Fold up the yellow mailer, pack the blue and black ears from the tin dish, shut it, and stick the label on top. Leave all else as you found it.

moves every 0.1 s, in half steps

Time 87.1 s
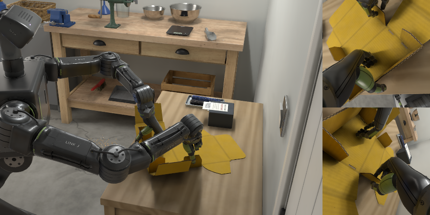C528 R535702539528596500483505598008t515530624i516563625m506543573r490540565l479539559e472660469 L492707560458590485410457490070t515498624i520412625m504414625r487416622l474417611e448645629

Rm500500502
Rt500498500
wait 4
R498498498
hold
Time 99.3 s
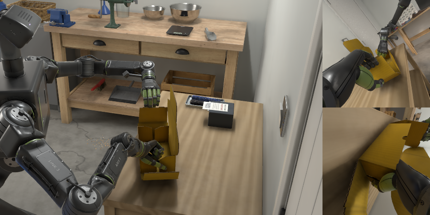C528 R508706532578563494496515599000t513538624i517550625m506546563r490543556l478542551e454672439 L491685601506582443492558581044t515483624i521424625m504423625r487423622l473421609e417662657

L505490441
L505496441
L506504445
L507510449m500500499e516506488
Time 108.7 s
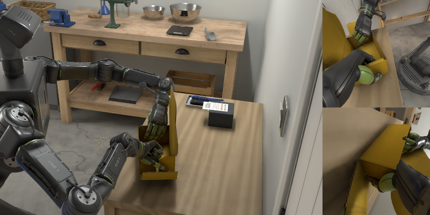C528 R508706531578563493496515599000t514538624i517550625m506546563r490543556l478542551e453672439 L491705582462592490491507599011t516462624i521436624m504437625r488436621l472434609e442657636

Li500504500
Lm500503499
Lt500498499
Li500502499
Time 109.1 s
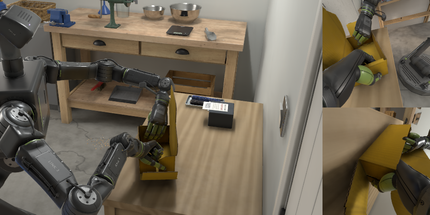C528 R508706532578563493496515599000t514538624i517550625m506546563r490543556l478542551e453672439 L491705582462592490491507599009t516463623i521439625m504439624r488437621l472434609e442657636

hold
Lt500502500i500498500m500497500r500496500l500496500
Rt504525490 Lt500514501i500491501m500491501r500492500l500492500
Lt499517501i500489501m500489501
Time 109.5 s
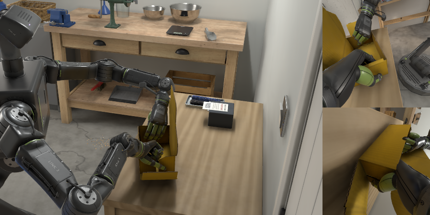C528 R508706532578563493496515599000t514538624i517550625m506546563r490543556l478542551e453672439 L491705582462592490491507599022t516470624i521433625m504433625r488431622l472428609e442657636

Lt499512501i500490501
Li500497500m500496500r500498500
Lm499500500
Li500502500m500501500
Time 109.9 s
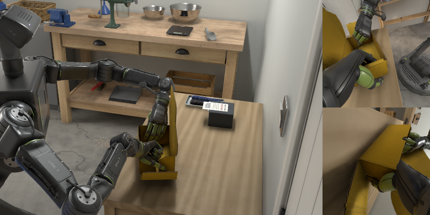C528 R508706532578563493496515599000t514537624i517550625m506546563r490543556l478542551e453672439 L491705582462592490491507599035t515478625i521428625m504428625r488428622l472426609e442657636

hold
hold
L498504500513502490500t500494500i500505500m500505500l501505500
L498508498523502478500
L497508496526502472500t500494500i500502500m500499500l500505500
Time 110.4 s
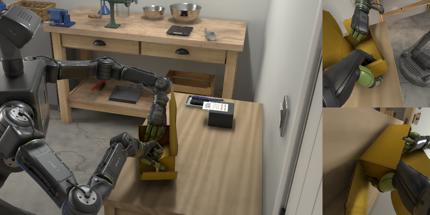C528 R508706532578563493496515599000t514537624i517550625m506546563r490543556l478542551e453672439 L491707582471596500493497600027t515473625i521432625m504431625r488428622l473430609e441655638

L498510498528502472500t500495500i500498500l500505500e491472520
L498512498528504472500t500495500l500505500
L500510498525504474500t500495500l500505500
L500506498514502484500t500495500l500500499
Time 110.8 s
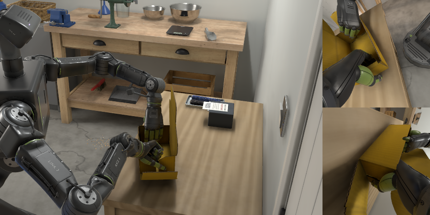C528 R508706532578563493496515599000t514537624i517550625m506546563r490543556l478542551e453672439 L492709582491598519493480598024t515467625i521430626m504428625r488428622l472436609e439650641

L500502500505500493500t500495500l500499500
Lt500495500
L498498502498500500500t500495500
L498498502490500499500t500495500
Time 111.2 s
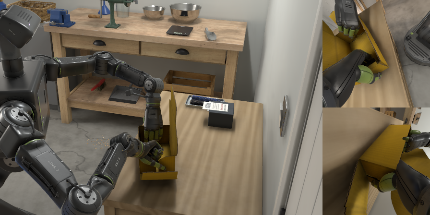C528 R508706532578563493496515599000t514537624i517550625m506546563r490543556l478542551e453672439 L492709582492598519493480598018t515462625i521429626m504428625r488428622l472434609e439650642

L499498504480500499500t500495500
L499500506473500498500t500493497i500505499m500502499r500501500l500498500
L499500506471500498500t502478490i500513497m500506499r500503499
L501500504473500498500t505465480i500520494m500510497r500505499l500500499
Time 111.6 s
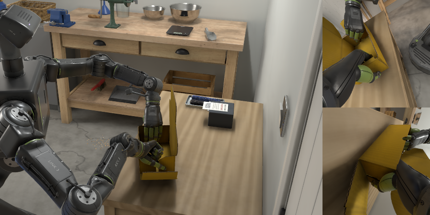C528 R508706532578563493496515599000t514537624i517550625m506546563r490543556l478542551e453672439 L492710583493600501492499600008t515456623i521435624m504432624r488430621l473432609e435654646

Rt503525489 L500498500475500498500t506463477i499519493m500510497r500505499l500502500
L499496494484500498500i499518494r500504499l500502500
Lt505467479i499518493r500504500l500502500
hold
